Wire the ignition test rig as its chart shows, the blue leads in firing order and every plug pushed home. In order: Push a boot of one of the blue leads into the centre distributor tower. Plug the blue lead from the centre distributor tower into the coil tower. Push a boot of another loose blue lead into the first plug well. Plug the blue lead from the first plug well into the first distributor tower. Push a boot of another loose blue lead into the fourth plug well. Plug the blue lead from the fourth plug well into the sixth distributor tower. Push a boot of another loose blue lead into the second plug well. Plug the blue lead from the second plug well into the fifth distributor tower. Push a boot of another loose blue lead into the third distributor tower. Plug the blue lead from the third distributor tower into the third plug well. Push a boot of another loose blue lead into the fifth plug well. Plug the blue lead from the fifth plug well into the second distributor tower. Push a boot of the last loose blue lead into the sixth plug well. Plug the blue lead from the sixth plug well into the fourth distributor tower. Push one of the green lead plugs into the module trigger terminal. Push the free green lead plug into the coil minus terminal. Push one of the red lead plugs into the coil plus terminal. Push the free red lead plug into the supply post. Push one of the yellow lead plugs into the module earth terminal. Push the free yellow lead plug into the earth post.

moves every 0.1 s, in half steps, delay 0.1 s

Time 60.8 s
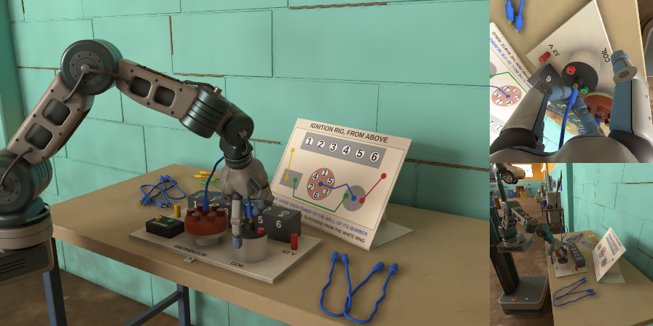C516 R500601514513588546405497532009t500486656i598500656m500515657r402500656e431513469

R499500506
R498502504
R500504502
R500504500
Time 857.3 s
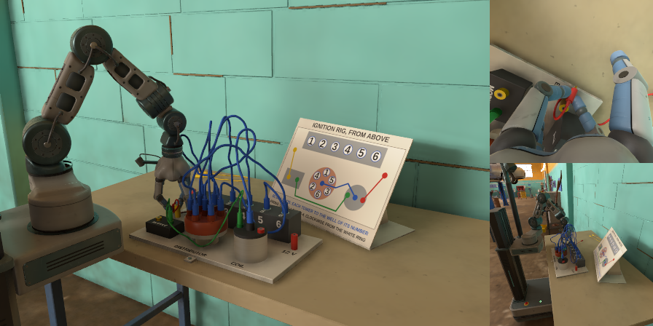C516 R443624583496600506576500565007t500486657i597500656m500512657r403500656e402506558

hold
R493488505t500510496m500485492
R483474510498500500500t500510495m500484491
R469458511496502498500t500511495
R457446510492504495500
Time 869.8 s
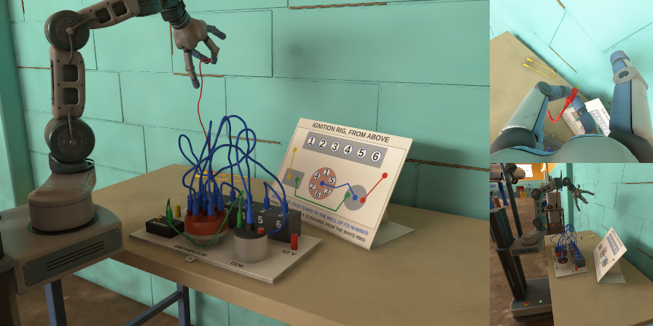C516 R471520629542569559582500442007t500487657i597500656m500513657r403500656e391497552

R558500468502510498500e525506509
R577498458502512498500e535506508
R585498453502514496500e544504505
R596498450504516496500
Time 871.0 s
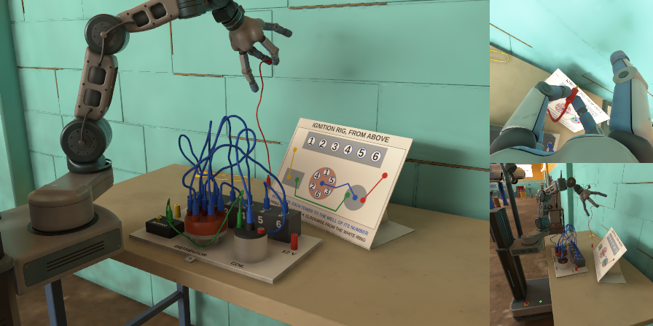C516 R522520596562565544559499419007t500487657i597500656m500513657r403500656e419500550

R576502428500520496500
R576502428500518496500e550516487
R578500428502518496500
R578500428503520494500
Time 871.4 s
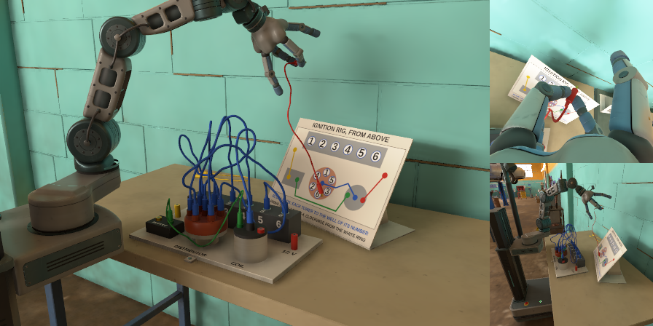C516 R538520581569563536547498412007t500487657i597500656m500513657r403500656e430503547

R578502428503520494500
R576502428503518494500
R576502428503518492500
R574502425503518492500
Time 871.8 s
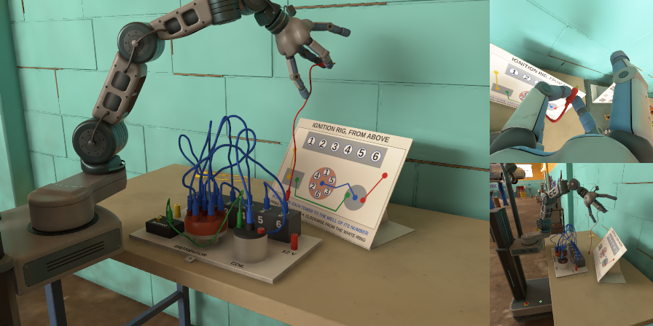C516 R555520565575560527534499406007t500487657i597500656m500513657r403500656e442506543

R568502423503518494500
R563502420503518494500e549522475
R553502415503516494500e545522471
R545502414501516494500
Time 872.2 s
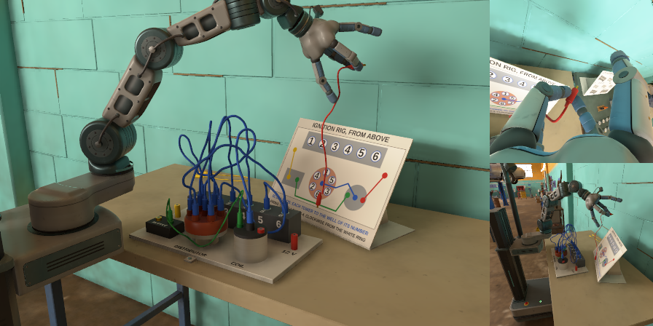C516 R570521548580557518522499402007t500487657i597500656m500513657r403500656e452510537

R535500411500516496500
R530502411502516498500
R520502410502514498500
R513502411500514498500
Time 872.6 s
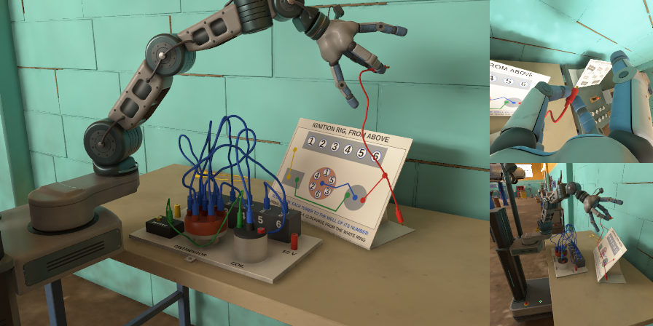C516 R577521529583555509510500401007t500487657i597500656m500513657r403500656e458512530

R507502412500514500500
R503502412500512500500
R501502412500512500500
R501502412500512500500
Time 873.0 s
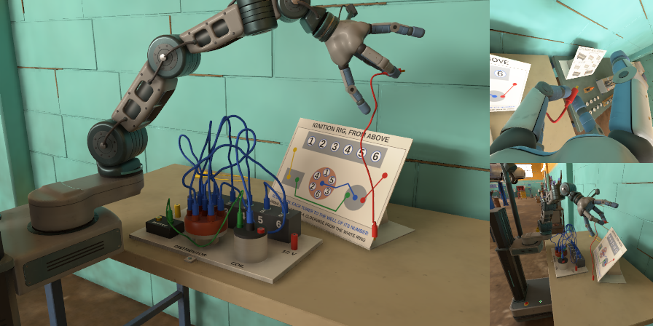C516 R579522509584555501501500400007t500487657i597500656m500513657r403500656e460512523

R501502414500512500500
R499508413500514502500
R490522423499514506500e511510473
R480540438501512512500
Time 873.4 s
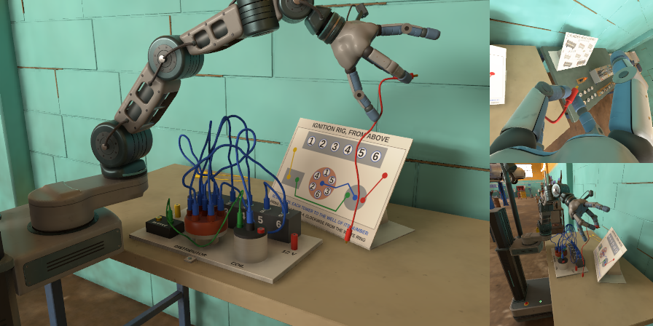C516 R578523491583556493491500400007t500487657i597500656m500513657r403500656e462513516

R471558467502510520500
R463570492503508524500
R461576512505506527500
R460576518505506527500
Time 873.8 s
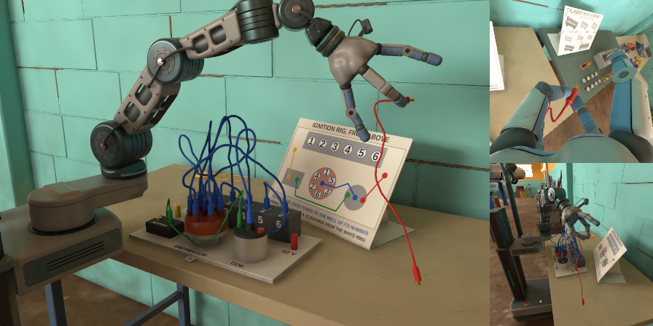C516 R573535484575566489485500401007t500487657i597500656m500513657r403500656e461514516

R460576516505506529500
R460574518503506528500
R458572520505506531500
R454570521506504535500e513512507
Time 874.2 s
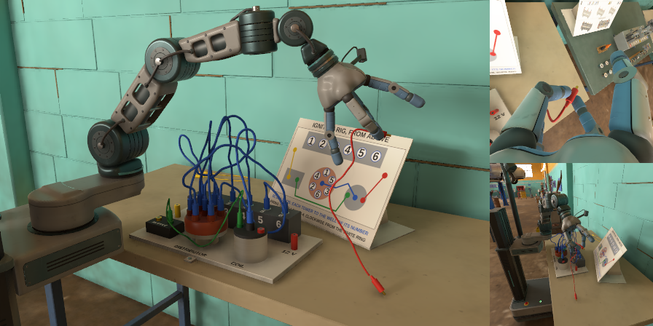C516 R563553488558581489481501402007t500487657i597500656m500513657r403500656e459514521

R450568521508504539500e518514504
R445566522510506541500e520514502
R443562526510504543500
R441560528511504545500
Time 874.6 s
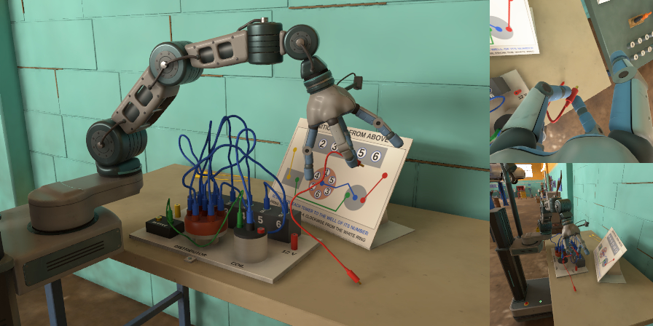C516 R552566493536593493478501403007t500487657i597500656m500513657r403500656e462516521

R439558528511504547500
R439558526511504549500
R439556526511504549500
R439554526511504547500e536510484
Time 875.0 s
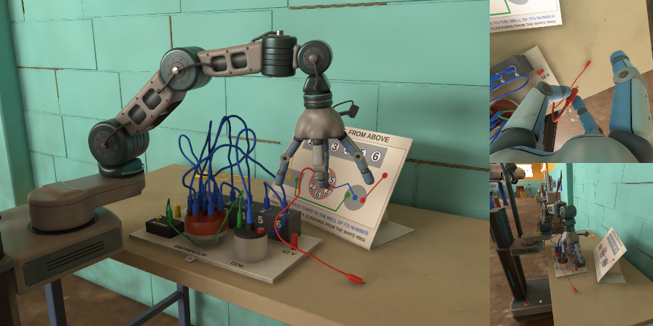C516 R537581499499600501474501403007t500487657i597500656m500513657r403500656e470521520

R437548524511504545500e532502481
R436544519511502545500e532496483
R436538517512500543500e530508487
R438532516510500541500e521520490
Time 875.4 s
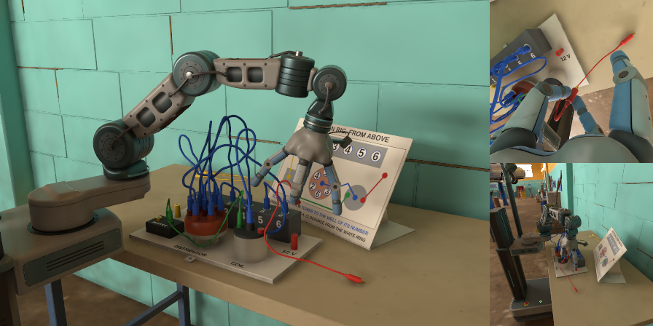C516 R523591505467594509472500404007t500487657i597500656m500513657r403500656e476521517

R440532516508500535500e519518492
R444532516507500529500
R455528511504500519500
R469524509
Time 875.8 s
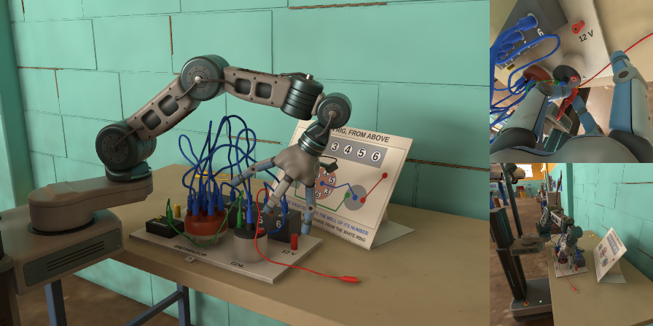C516 R510597508446583514472498404007t500487657i597500656m500513657r403500656e478524516

R483514504
hold
hold
hold
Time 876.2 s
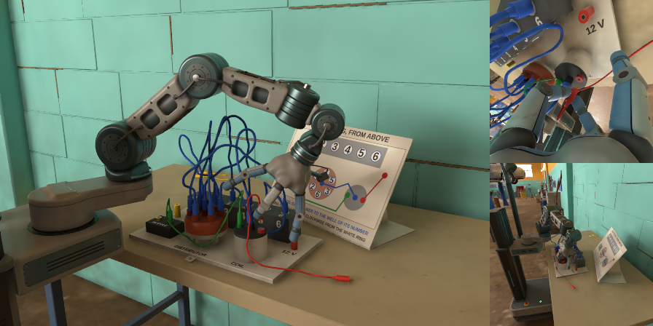C516 R507600509445582514473498404007t500487657i597500656m500513657r403500656e477523516

hold
hold
hold
hold
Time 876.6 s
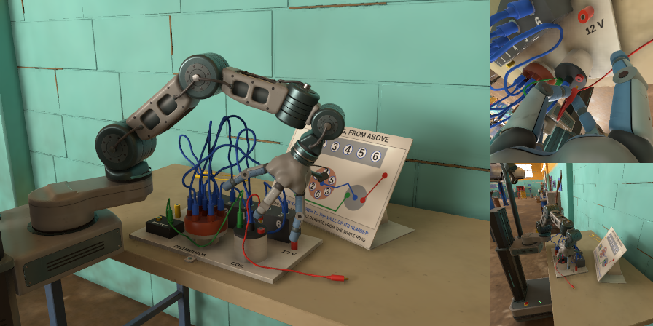C516 R507600509445582514473498404007t500487657i597500656m500513657r403500656e477523516

hold
hold
hold
hold
